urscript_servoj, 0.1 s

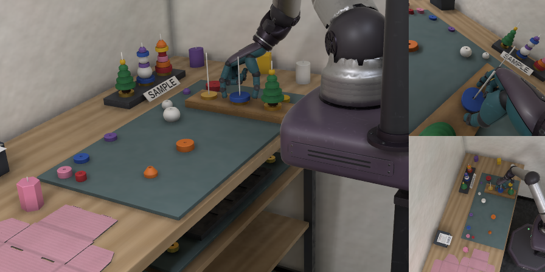R joints 44 59 -9 79 58 61 -101, 487 -295 895, -11 30 -95, 94 34 0, 43, tips 15 7 124, 15 86 125, 6 43 74, -10 39 65, -21 39 59. Torso joints 748. Base. Camera -330 1080 1504, 51 -75 -41, -84 -54 -7
servoj([0.7695, 1.0264, -0.1493, 1.3815, 1.0151, 1.0613, -1.7582])
rq_move(142)
set_thumb([0.015, 0.007, 0.124])
set_index([0.015, 0.086, 0.125])
set_middle([0.006, 0.043, 0.074])
set_ring([-0.010, 0.039, 0.065])
set_little([-0.021, 0.039, 0.059])
set_torso([0.748])
set_base([0.000, 0.000, 0.0000])

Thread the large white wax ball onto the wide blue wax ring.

servoj([0.7678, 1.0201, -0.1506, 1.3825, 1.0128, 1.0643, -1.7529])
set_index([0.015, 0.087, 0.125])
set_ring([-0.010, 0.040, 0.066])
set_base([0.000, 0.000, 0.0002])
